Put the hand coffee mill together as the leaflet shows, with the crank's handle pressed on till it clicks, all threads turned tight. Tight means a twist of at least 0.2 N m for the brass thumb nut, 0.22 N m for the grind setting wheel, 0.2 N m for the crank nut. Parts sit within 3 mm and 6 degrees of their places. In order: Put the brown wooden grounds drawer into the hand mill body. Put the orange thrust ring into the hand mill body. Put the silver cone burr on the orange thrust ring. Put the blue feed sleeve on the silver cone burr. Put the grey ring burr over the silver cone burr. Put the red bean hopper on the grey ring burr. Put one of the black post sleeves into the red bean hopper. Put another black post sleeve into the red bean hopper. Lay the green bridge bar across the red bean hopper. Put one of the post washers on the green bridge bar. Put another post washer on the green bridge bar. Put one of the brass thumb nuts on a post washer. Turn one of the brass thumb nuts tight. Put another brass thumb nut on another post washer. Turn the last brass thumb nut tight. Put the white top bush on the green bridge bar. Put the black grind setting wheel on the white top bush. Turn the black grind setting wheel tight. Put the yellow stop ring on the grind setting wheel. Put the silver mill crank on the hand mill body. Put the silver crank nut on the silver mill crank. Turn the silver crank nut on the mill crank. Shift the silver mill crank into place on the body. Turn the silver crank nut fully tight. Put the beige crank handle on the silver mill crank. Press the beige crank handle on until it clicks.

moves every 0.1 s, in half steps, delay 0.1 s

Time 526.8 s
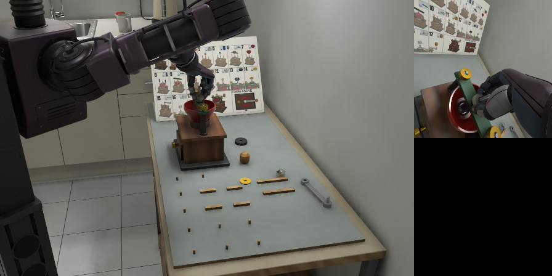C527 R492608534499600500575501566018t514524605i520555605m505554605r491536547l482535543e507537464

R496504501
R496508501
R497510500
R497510500
R496508501
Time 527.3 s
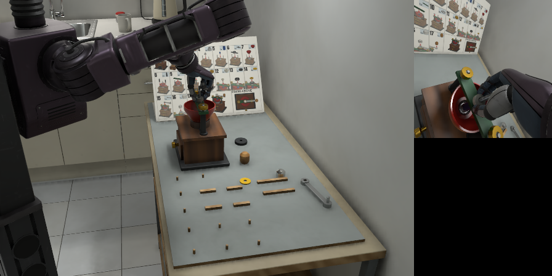C527 R492609534499600500576501566018t512524605i520555605m505555605r491536547l482535543e507538465

hold
hold
R498500501
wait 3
Rt501510497i500496499m500495498
Rt501504499i500498500m500498499
Rt500499500i500501500m500501500
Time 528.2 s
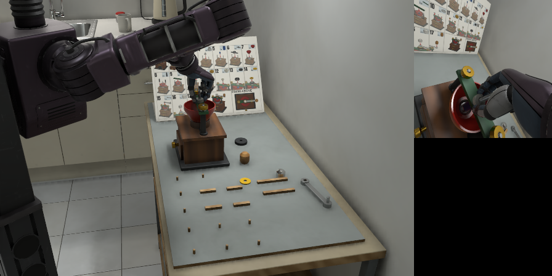C527 R492610534499600500575501566018t512524605i520555605m505555605r491536547l482535543e507538465

Rt500497500i500503500m500503500
Rt500496500i500505500m500505500
hold
hold
Ri500502500
